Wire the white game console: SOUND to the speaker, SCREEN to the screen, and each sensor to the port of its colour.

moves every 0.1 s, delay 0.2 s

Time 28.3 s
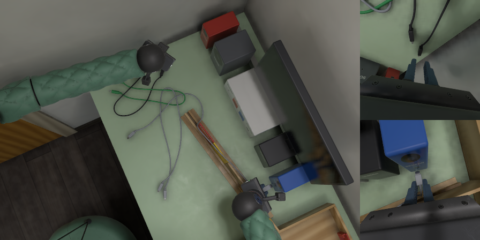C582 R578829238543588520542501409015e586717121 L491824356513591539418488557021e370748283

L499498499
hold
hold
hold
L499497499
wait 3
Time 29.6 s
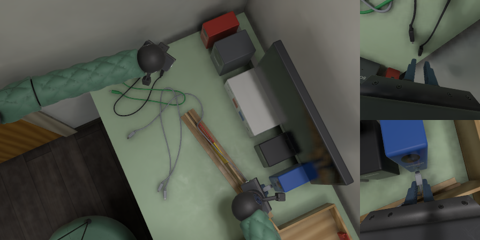C582 R579828238544587520542500409015e586716121 L492824356513591539418488557021e370748283

R504498502
R504498502
R504498502
R504498502
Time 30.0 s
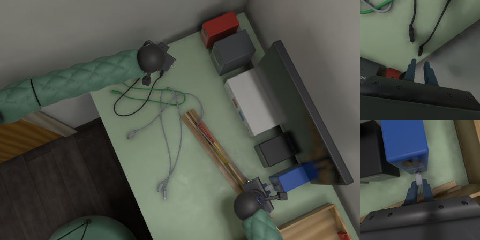C582 R581829239544587521543500410015e586716121 L492824356513591539418488557021e370748283

R504498502
R505498501
R506498502
R506498502
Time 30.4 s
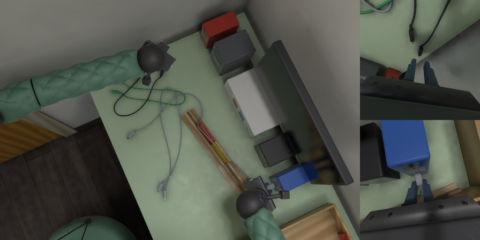C582 R582829239544587521543500410015e586716122 L492824356513591539418488557021e370748283

R507498502
R509498502
R510498503
R511498503
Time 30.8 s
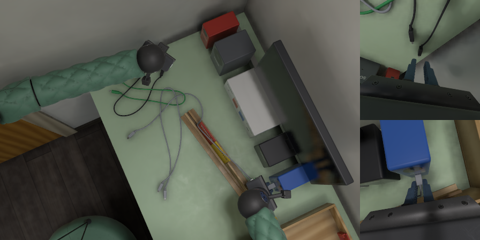C582 R583829240543588520543500410015e586716122 L491823356513591539418488557021e371748283

R512498503
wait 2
R508498502
R504498501
R500498500
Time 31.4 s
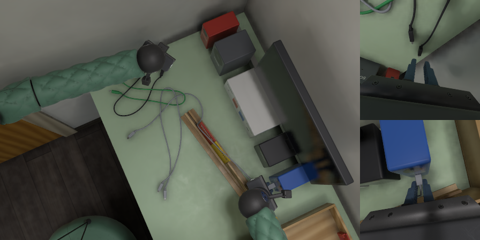C582 R583828240542588520543500410015e586716122 L492824356513591539418488557021e371748283

R498498499
hold
R498498498
L497498499
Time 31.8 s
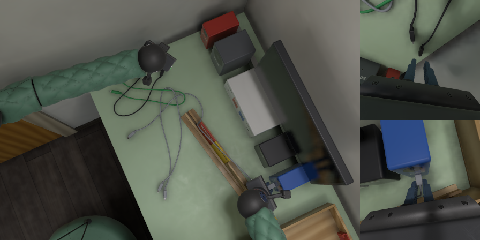C582 R583829240544587521543500410015e586716122 L492824356513591539418488557021e371748283

hold
R498498499500501500518 L499499500
L500504501
L500509503500501500500e519496499
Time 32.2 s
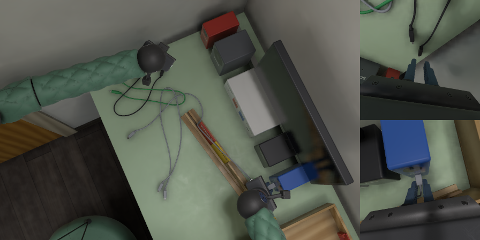C582 R583829240544587521543500410015e586717122 L492824356513591539418488557021e370748283

L501515504500502500500e521492501
R498497499 L502516506500502500500e523494499
R495492498 L501516505500502500500e524500494
R491485498501499500500 L500513504e522502492
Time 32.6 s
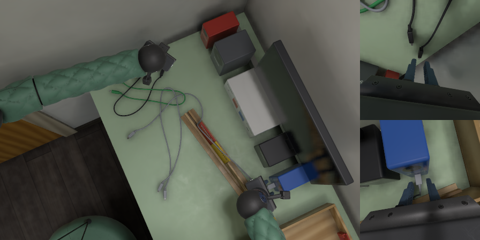C582 R582828239544587521542500409033e586717121 L492829358514591538419488558021e374746283

R484479502502498502500 L499509502e520502493
R477477507504498503500 L500506500
R471478515507497505500 L499502500
R467480523509496506500
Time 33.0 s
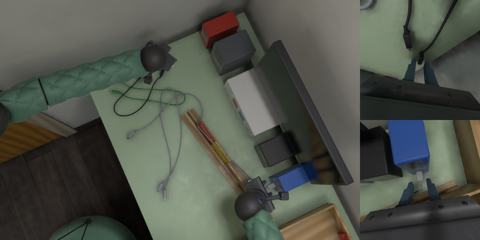C582 R578823240542588523544503410033e587714120 L493835360514591538420488559021e377747282

R466484527509496507500e499504515
R467488528509496506500
R472491525508496505500
R477493520506497505500
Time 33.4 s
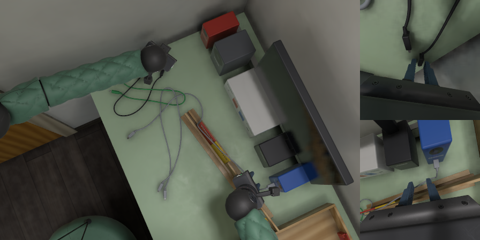C582 R566816248534587534547516413033e587714121 L493836360514591538420488559021e377747282

R483494515505498504500
R488495510504498502500
R492497505502499501500
L499498499
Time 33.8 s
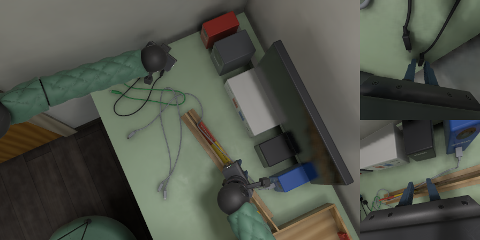C582 R556813258526586544549528417033e586717125 L493836360514591538420488559021e377747282

hold
hold
L499498500500500500479
hold
hold
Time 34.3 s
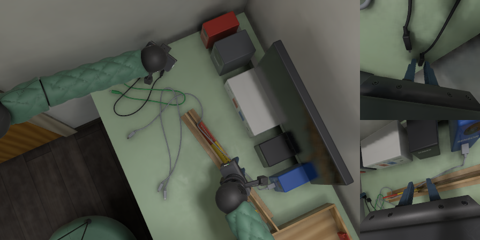C582 R555813259525585545549529418033e586717125 L493836360514591538420488559021e377747282

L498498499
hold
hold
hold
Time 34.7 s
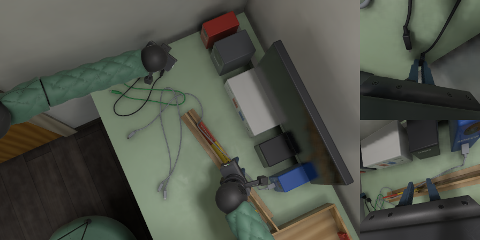C582 R555813259525585545550529418033e586717125 L493836360514591538420488559009e377747282

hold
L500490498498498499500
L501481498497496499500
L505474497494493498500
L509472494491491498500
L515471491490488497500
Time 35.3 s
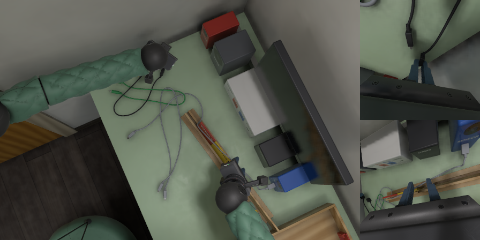C582 R555813259525585545549529418033e586717125 L494831360513592536418490556009e377745283

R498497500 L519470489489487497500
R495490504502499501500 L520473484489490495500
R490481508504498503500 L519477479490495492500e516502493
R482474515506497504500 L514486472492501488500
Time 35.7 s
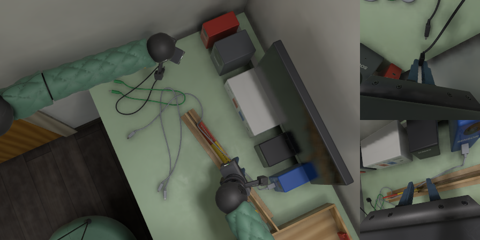C582 R555813259525585546550529418033e586717125 L501820356513596524409502542009e383741284

R474471522508496506500 L511491466493506485500
R465474530510495507500 L509493463494508483500
R460480536511494508500 L510493463494509483500
R456488540512494509500 L511494462494509483500
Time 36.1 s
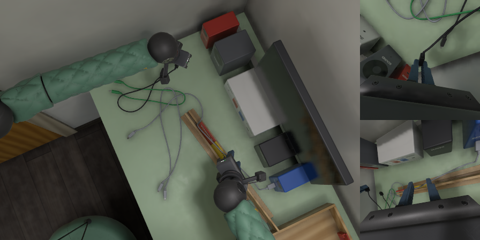C582 R547802266516582555551541424033e586717128 L508814344530595512413522543009e375748282

R456494541512494509500 L511493463494509483500
R456499539512494509500e486525532 L510493464494508484500
R457501539513495508500e484527531 L510493464494508485500
R459508539513495508500e480532530 L508493467495507486500
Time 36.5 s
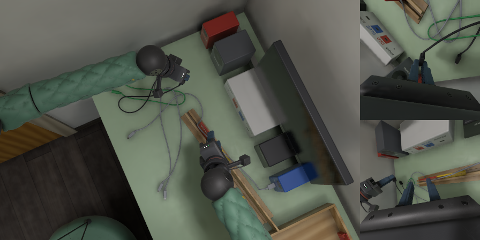C582 R529799283501573568551559437033e582725138 L513812328553585499427546551009e366757277

R465516537511495508500e478534528 L505493475496505488500
R475520535508495506500e478531528 L503494481497504491500
R487519529505497504500e481523526 L502496486498503494500
R494515522503499502500e486513523 L502497493499502497500
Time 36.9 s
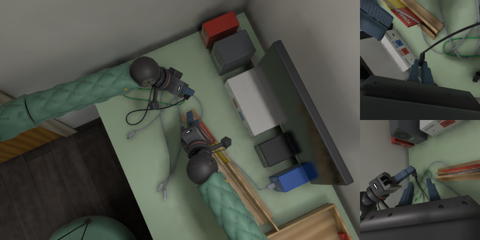C582 R514802298489561578547573450033e576735146 L516810317566574490440560553009e363763273

R496510515 L500499497
R497504507
hold
hold
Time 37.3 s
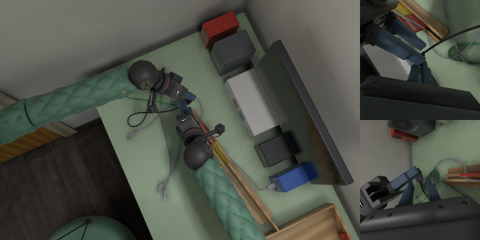C582 R511810309484557581545577455033e570742154 L517810314570571486445564554009e362765271

hold
hold
R499499500
hold
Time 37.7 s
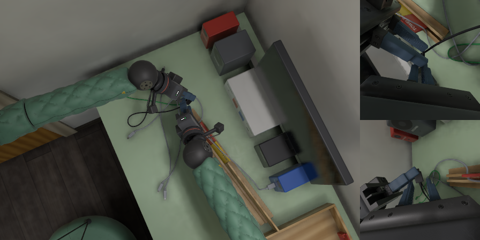C582 R511810309485557581546577455033e570742153 L517809314569571486445564554009e362765271

hold
hold
R498499498503497497500
R498500497505494494500
R499500497504495495500
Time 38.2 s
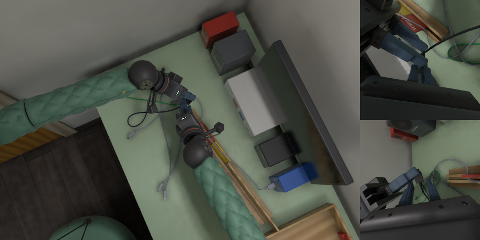C582 R511810309485557581546577455033e569742154 L517810314569571486445564554009e362765271

R499498499
hold
hold
hold
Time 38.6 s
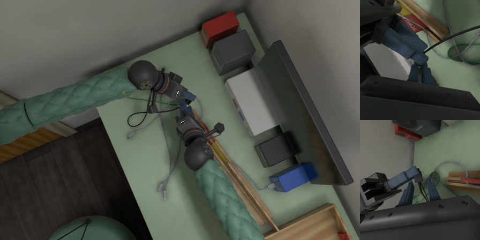C582 R511810308483554583552576462033e570743152 L517809314569571486445564554009e362765271

R498499499500500500467
hold
hold
hold
hold
